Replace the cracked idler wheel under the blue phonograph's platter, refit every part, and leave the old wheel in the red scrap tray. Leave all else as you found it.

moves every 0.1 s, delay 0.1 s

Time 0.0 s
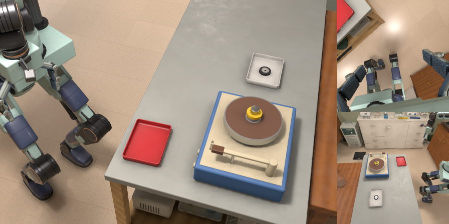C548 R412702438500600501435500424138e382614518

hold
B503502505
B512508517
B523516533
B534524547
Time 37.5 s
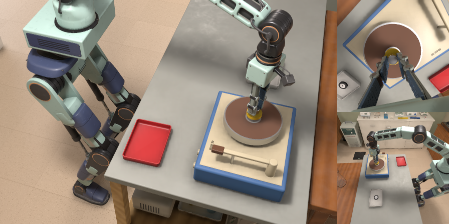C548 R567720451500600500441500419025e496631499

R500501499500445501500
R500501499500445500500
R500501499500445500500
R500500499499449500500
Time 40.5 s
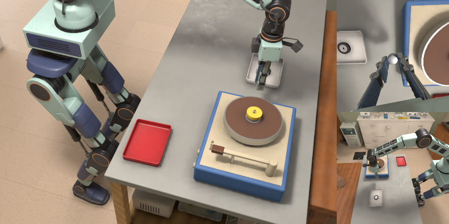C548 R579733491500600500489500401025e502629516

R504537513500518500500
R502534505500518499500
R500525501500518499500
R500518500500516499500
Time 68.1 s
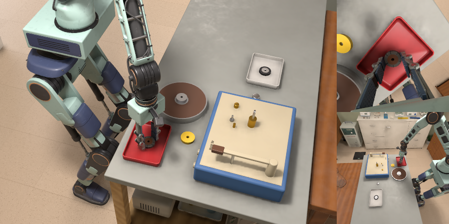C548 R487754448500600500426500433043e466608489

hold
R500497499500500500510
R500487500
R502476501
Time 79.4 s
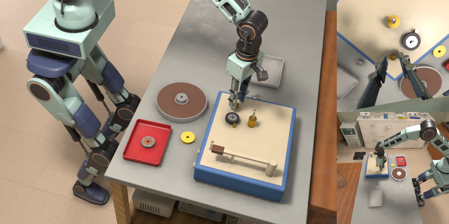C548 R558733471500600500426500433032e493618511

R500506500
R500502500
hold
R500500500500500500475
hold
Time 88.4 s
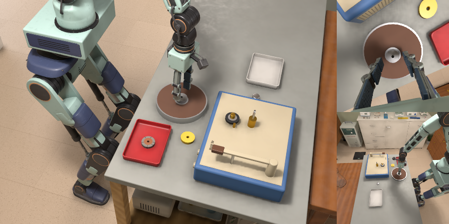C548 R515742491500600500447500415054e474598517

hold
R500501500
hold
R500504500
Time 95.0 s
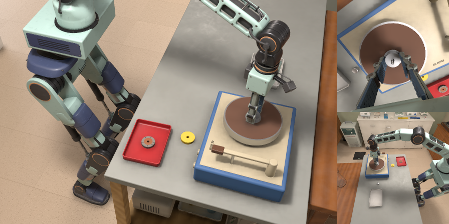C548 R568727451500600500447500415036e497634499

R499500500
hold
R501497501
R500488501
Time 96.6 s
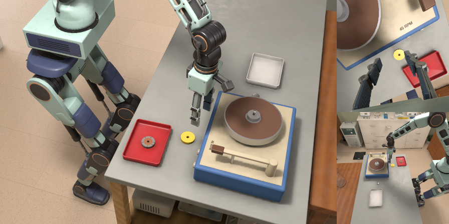C548 R526730453500600500447500415062e476606502

R482542501
R491537500
R497527499
R499515500
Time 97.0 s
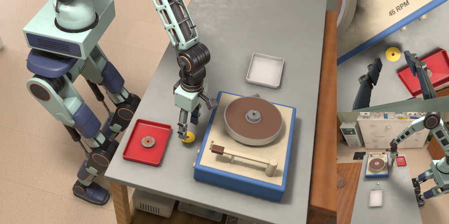C548 R519746453500600500447500415062e477610497

hold
hold
hold
R501506500
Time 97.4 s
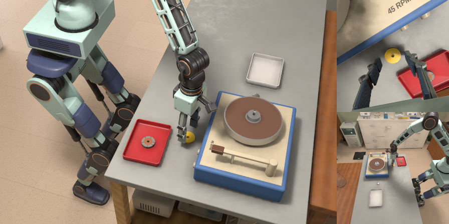C548 R519749453500600500447500415062e479612496

R501513500
R500515500
R500512499
R500506499
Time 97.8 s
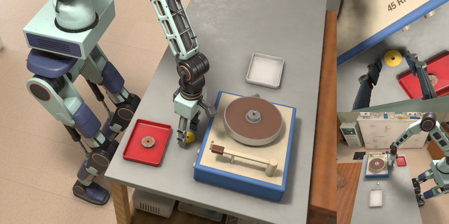C548 R519754453500600500447500415062e480615494

hold
hold
R500500500500500500478
hold
hold
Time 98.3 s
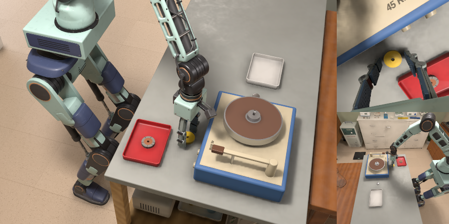C548 R519755453500600500447500415062e481616494

hold
hold
hold
R500500500500500500495
hold
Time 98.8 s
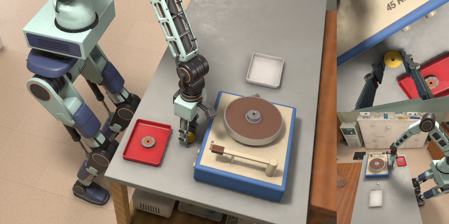C548 R519755453500600500447500415044e481616494

hold
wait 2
R500489500
R500476500
R501462501
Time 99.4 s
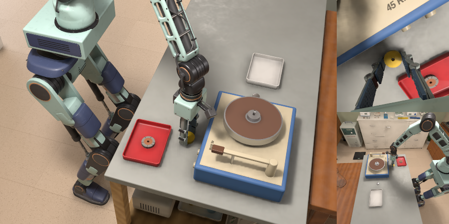C548 R519754453500600500447500415044e480615494

R505455501
R517455500
R529461499
R538467499
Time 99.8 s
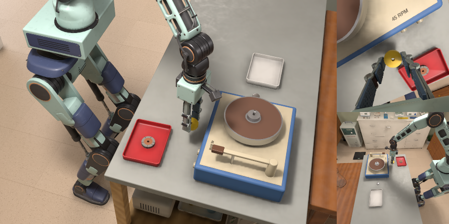C548 R522735453500600500447500415044e476607500

R542470499
R543472499
R544473499
R546476499
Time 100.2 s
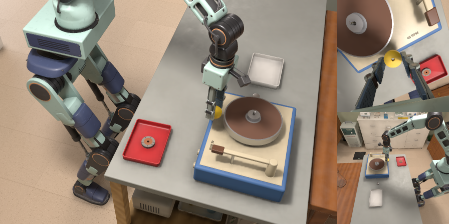C548 R540721452499600500447499415044e481609502

R547479499
R546489499
R541498499
R528510499
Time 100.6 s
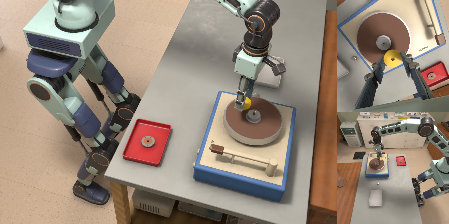C548 R560712452499600500447499415044e491621501

R514516499
R504512499
hold
hold
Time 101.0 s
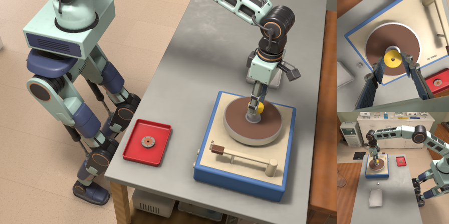C548 R568717451499600500447500415044e496631499

hold
R500501499
R500502499
R500503499
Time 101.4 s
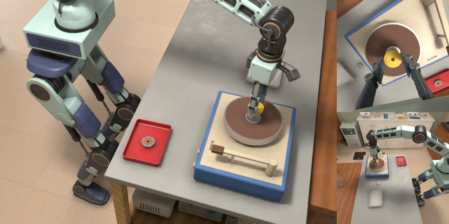C548 R568717451500600500447500415044e496631499

R500504499
R500504500
R500505500
R500505500
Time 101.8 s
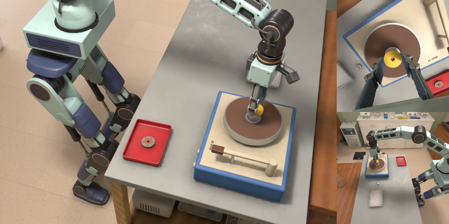C548 R568719451500600500447500415044e496631499

R500506500
R500505500
R500505500
R500506500
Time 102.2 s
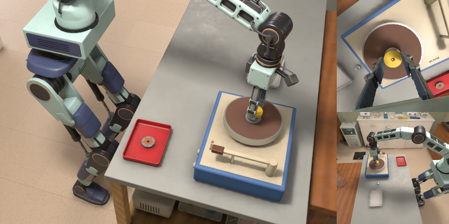C548 R568721451500600500447500415044e496632499

R500506499
R500505499
hold
hold
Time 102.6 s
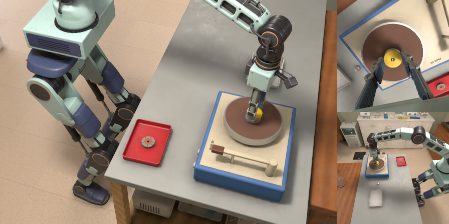C548 R568723451500600500447500415044e497633499

R500501499500499500516
R500500499
R500500499500500500500
R500498501500500500492
R500489501
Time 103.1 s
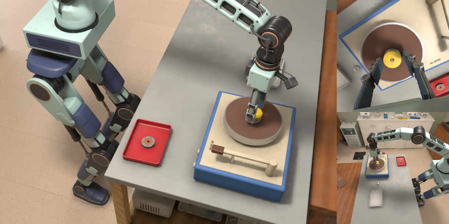C548 R568723451500600500447500415060e497633499

R501479503
R504475512
R507479524
R510493537
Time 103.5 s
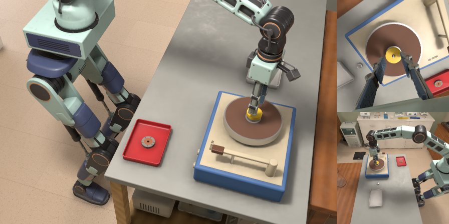C548 R568716453500600500448500415042e496630500

R513506544
R513515546
R513520545
R512523543
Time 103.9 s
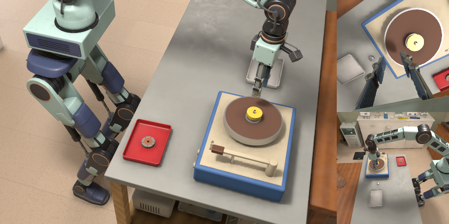C548 R573717471500600500448500415042e498625510

R512526542
R511530540
R510534535
R508539526
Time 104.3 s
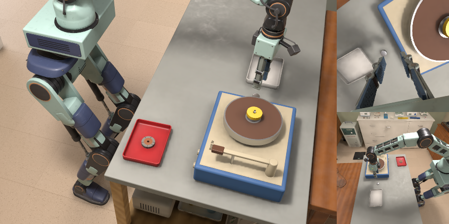C548 R579728489499600500448499415042e502627518

R505542516
R502536507
R501526501
R500513500
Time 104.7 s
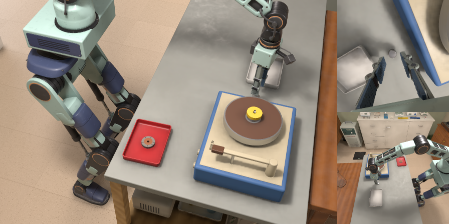C548 R581745497499600500448499415042e507635521

hold
R500499500
hold
R501501500
